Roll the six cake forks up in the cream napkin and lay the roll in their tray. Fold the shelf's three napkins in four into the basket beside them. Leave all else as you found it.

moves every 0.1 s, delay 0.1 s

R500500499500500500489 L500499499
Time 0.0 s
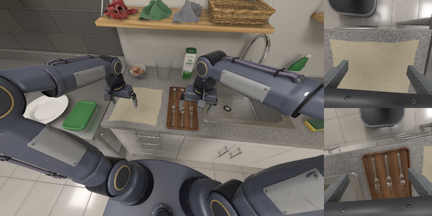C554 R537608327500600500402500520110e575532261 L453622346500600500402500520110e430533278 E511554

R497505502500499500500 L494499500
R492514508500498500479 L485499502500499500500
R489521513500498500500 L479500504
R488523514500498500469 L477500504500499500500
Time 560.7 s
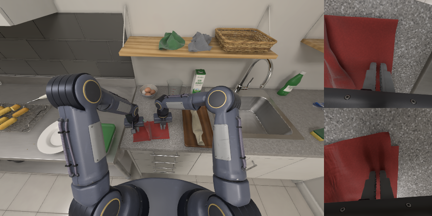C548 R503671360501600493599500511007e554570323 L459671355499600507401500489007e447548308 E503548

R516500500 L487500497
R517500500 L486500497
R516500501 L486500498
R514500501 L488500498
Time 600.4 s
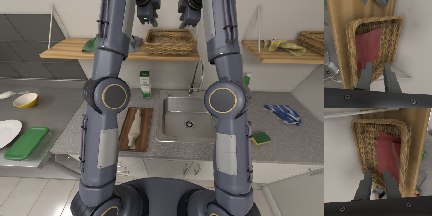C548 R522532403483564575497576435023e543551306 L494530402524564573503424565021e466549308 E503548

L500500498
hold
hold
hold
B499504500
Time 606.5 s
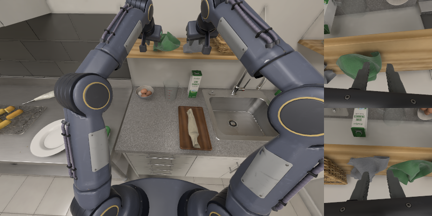C548 R539549395502566575400506498032e564536282 L489557414510569572402494519031e457544303 E503548

L500502501
hold
hold
L501502502500500500500
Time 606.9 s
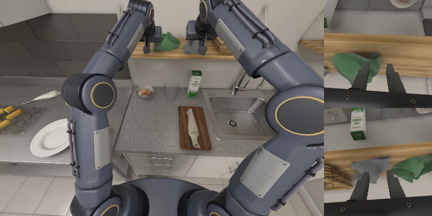C548 R539549396503567575400500505032e563536282 L489559416509569571401500513031e458546305 E503548

L501506505
L501508506
L500508506
L500507506
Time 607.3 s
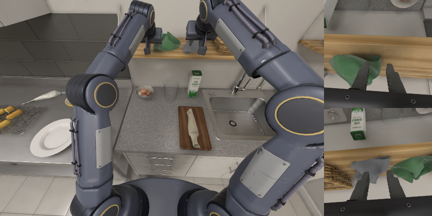C548 R539549396503567575400500505032e563536282 L490561418509570571401500513031e459547307 E503548

L500508506
L500508505
L500506505
L500503503
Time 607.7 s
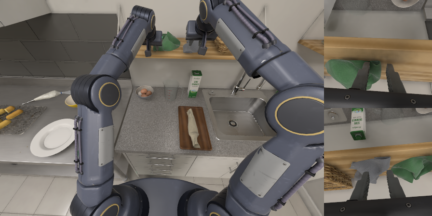C548 R539549396503567575400500505032e563536282 L490565421509569571401500513031e460549309 E503548

L500502500
hold
hold
L501502499500500500494
L503502499500500500489
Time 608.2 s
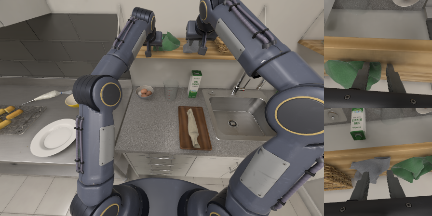C548 R539549396503567575400500505032e563536283 L490565422510569572401500513031e460550310 E503548

L504502498
L504502498499500501484
L503502498
L502502498499500501489
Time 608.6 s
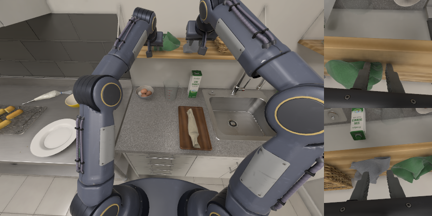C548 R539549396503567575400500505032e563536283 L492565422510569572401500513021e460550310 E503548

L502502498
L502502499500500500497
hold
L501502498500500500505
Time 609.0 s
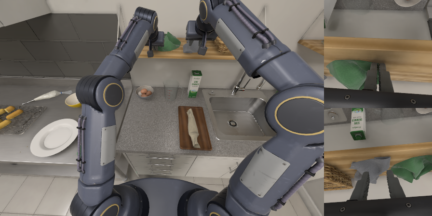C548 R539549396503567575400500505032e563536283 L493565422510569572401500513003e461550310 E503548

hold
L501502498499500501495
hold
hold
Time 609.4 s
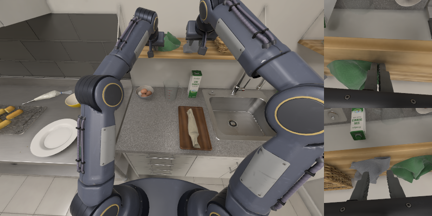C548 R539549396503567575400500505032e563536283 L493565422510569572401500513003e461550310 E503548

hold
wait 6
L495497498
L490493496
L486490495
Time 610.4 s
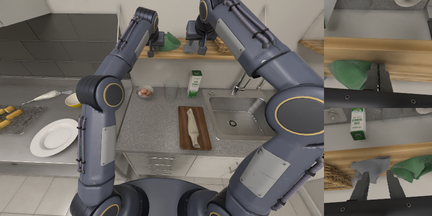C548 R539549396503567575400500505032e563536282 L492565422509569571401500513002e461550310 E503548

L484490494
L484493495
L483495496
L482496496500499500500
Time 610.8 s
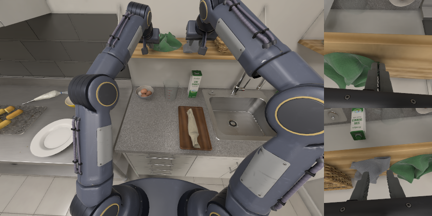C548 R539549396503567575400500505032e563536282 L486561420509569571401500513002e458548308 E503548

L481495495
L480496494
L479496494500499500500
L478496494
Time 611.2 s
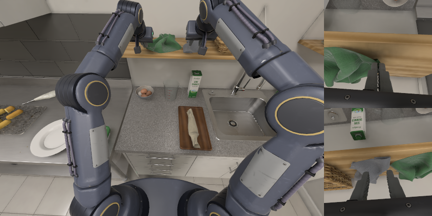C548 R539549396503567575400500505032e563536282 L478560419509569572401500512002e453546306 E503548

L478496495
L476497495500499500500
L475497494
L475498494
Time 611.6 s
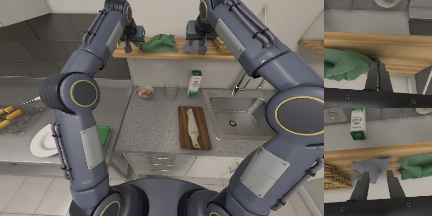C548 R539549396503567575400500505032e563536282 L469559417508569572401500511002e448544303 E503548

L474498494
L473499494500499500500
L474498494
L483499495
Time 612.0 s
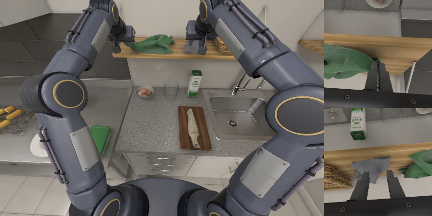C548 R539549396503567575400500505032e563536282 L458558415507569572401500510002e442542299 E503548

hold
L500499499
hold
hold
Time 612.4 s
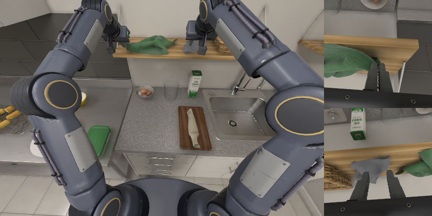C548 R539549396503567575400500505032e563536282 L453558414507569572400500510002e440542298 E503548

hold
hold
R489500503500494500500
R478501508500488500500
R473502511500486500500
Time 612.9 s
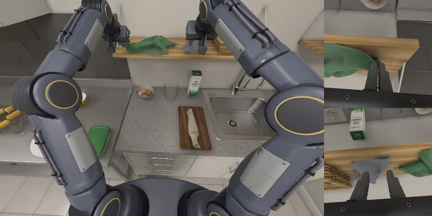C548 R537549396501567575400500502032e563537283 L453558414507569572400500510002e440542298 E503548

R474503510501486500497
R475503510501485500500
R477504509501485500500
R479504508500486501500
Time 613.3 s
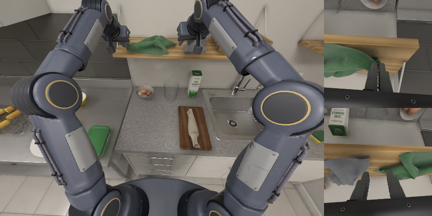C548 R526551401486566573402500481032e561539289 L453558414507569572400500510002e440542298 E503548

R480505508501486501500
R482506508501486500500
R483506507501486500500
R485506507500486500500
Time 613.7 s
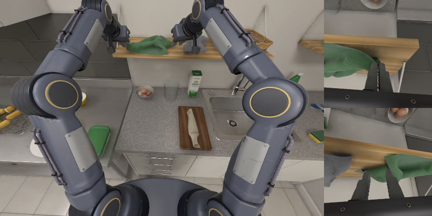C548 R517553405471566569408500461029e561543296 L453558414507569572400500510002e440542298 E503548

R487506507500487500500
R490507507500492500497
R491508507
R492509506
